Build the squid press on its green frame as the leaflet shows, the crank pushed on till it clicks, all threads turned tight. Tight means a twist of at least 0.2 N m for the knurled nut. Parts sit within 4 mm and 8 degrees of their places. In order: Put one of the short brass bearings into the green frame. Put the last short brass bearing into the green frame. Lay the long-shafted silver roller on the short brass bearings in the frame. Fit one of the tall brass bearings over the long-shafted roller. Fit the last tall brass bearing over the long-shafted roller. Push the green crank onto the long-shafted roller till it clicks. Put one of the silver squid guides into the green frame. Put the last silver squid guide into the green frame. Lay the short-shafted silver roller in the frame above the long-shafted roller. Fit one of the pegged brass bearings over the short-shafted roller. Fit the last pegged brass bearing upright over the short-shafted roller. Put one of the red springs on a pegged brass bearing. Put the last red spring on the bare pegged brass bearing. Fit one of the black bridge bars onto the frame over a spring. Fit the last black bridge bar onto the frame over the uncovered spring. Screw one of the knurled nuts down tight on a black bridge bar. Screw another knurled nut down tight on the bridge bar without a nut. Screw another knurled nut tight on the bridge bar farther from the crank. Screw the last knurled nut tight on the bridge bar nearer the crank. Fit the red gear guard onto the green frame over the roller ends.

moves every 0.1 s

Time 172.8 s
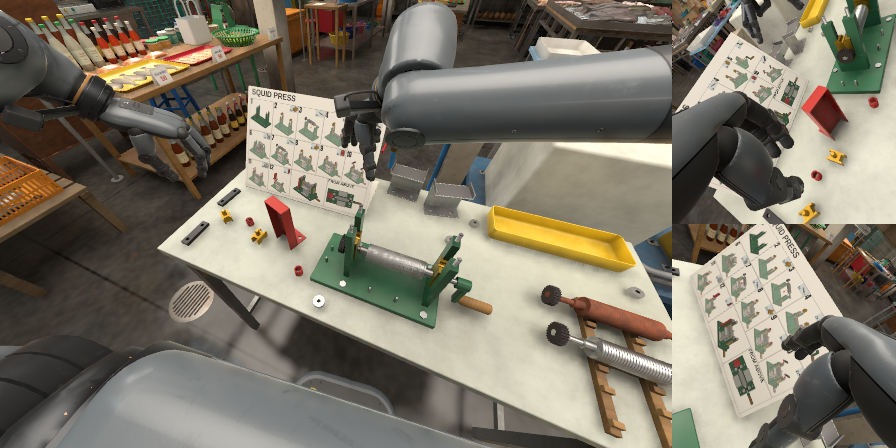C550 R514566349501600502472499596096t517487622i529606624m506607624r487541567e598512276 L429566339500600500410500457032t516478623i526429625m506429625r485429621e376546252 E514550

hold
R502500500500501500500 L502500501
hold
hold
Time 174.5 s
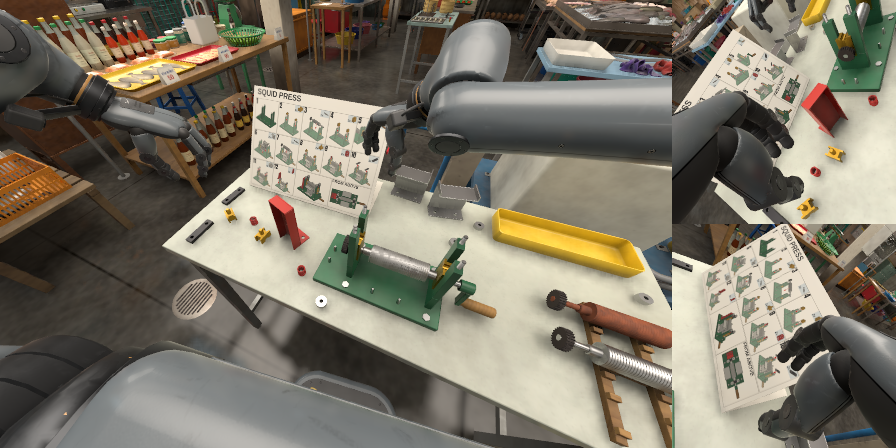C550 R526568351501600507458494590061t517510624i527586625m506588625r487541567e608516268 L429566340500600500410500457032t516478623i526429625m506429625r485429621e377546253 E514550

R537507504503486501500t500513500i499488500m500488500e522509477
R537507504503486501500t500510500i499488500m500488500e518507478
R537507504504486501500t500508500i499488500m500488500
R538507504504485501500t500502500i499495500m500489500
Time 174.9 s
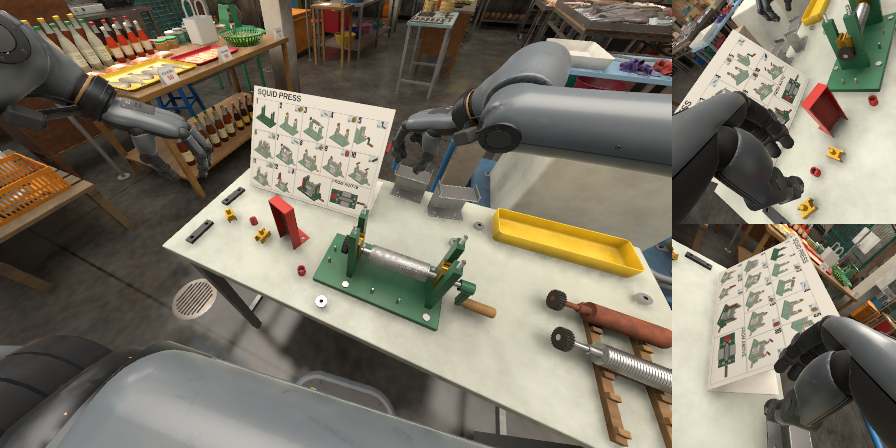C550 R544572353496599513438488577029t517525624i526569625m506571625r487541567e617520259 L429566340500600500410500457032t516478623i526429625m506429625r485429621e377546253 E514550

R538507504504485501500t500503500i500495500m500495500
R538508505504485501500t500502499m500499499
R539508505503486501500t501512497i499493498m500496498r500500498
R538507505503486501500t500500499i500499500m500499500r500499500
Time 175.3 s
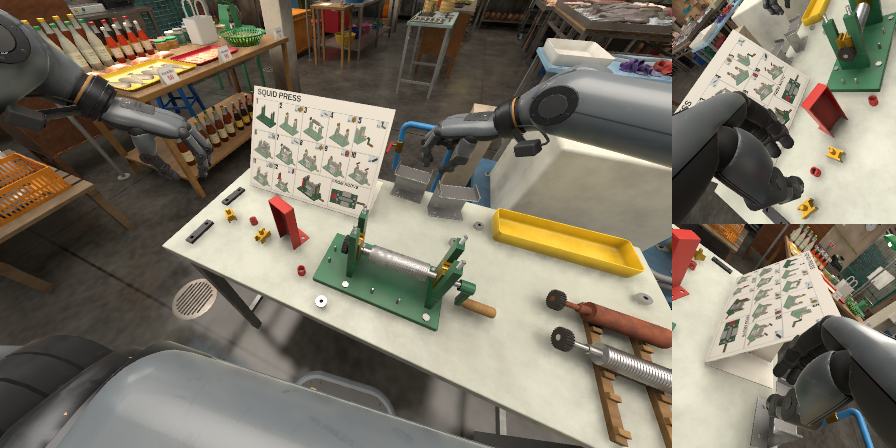C550 R560575355491598517423482561017t517531622i525563624m506566623r487540566e621526253 L429566340500600500410500457032t516478623i526429625m506429625r485429621e377546253 E514550

R538507505503485502500t501507498i500496499m500496499r500500499
R537508504503485502500t500495502i500503501m500501501r500500501
R538508504503485502500t500501500i500499500m500499500e501514505
R538508504503485502500t499496501i500503500m500501501e499513509
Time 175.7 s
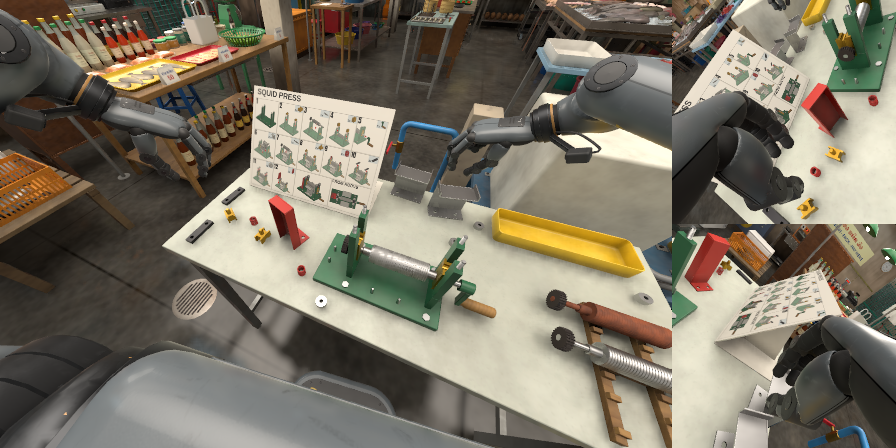C550 R576578357483597519412477542018t517530623i525564624m506565624r487540566e623533253 L429566340500600500410500457032t516478623i526429625m506429625r485429621e376546253 E514550

R537507505503485503500i500502500e497515513
R536508505502486503500e494514517
R534507505502487502500
R531506504502488502500
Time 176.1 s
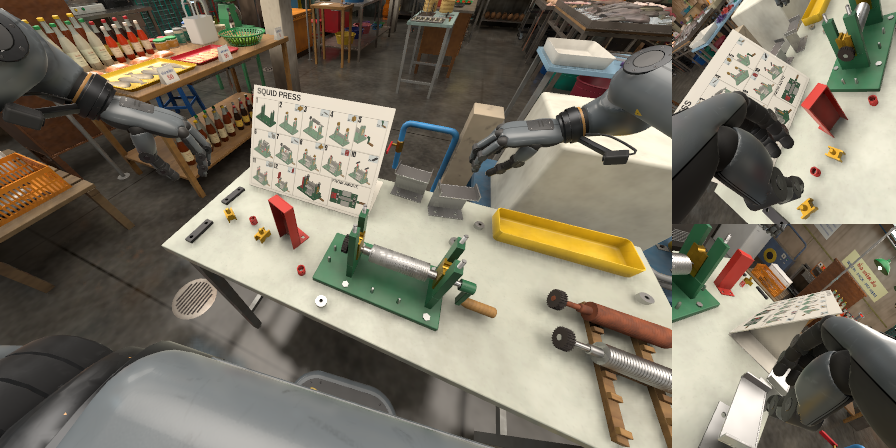C550 R591580359475595518407471522021t517528623i525566624m506566624r487540567e621539260 L429566339500600500410500457032t516478623i526429625m506429625r485429621e376546253 E514550

R524505503501491501500
R517503502501494501500
R510501501500496500500
hold
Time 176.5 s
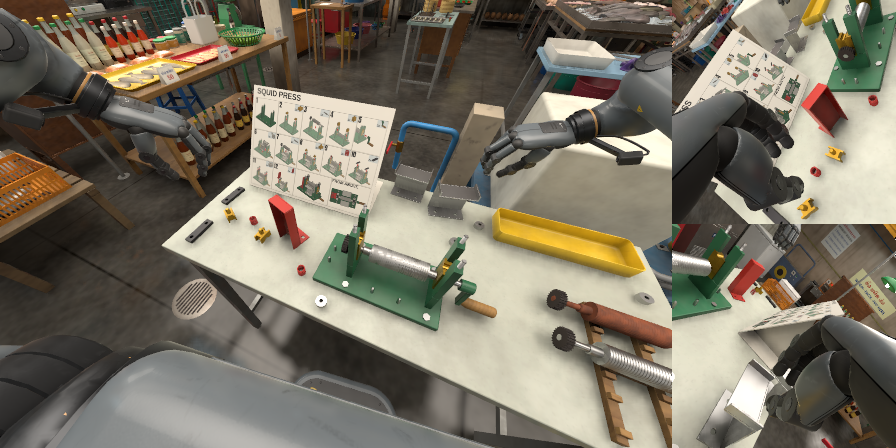C550 R598582359472595516406469514021t517528623i525566624m506566624r487540567e618542266 L429566340500600500410500457032t516478623i526429625m506429625r485429621e377546253 E514550

hold
hold
R500500500
hold
R499506500
